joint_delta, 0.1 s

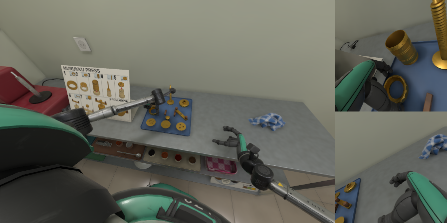R joints 35 59 -78 113 -37 -33 168, 454 -95 54, 37 79 -49, 91 -42 1, 83, tips 15 -2 125, 24 96 125, 6 96 125, -10 40 66, -21 39 60. L joints 39 46 -54 95 16 -92 100, 505 317 23, 2 3 -100, -49 -87 -3, 79, tips 15 0 125, 24 -94 125, 5 -93 123, -10 -40 66, -21 -39 59. Torso joints 307. Base. Head 23 46. Camera 99 29 560, 60 27 -76, 39 -92 -3

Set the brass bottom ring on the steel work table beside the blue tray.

R504497499498508500494501t500500500i499500500m500500500r500500499l500500500 L495498503487517517494501t500500500i500500500m502497504r500500501l500500500 B500500500
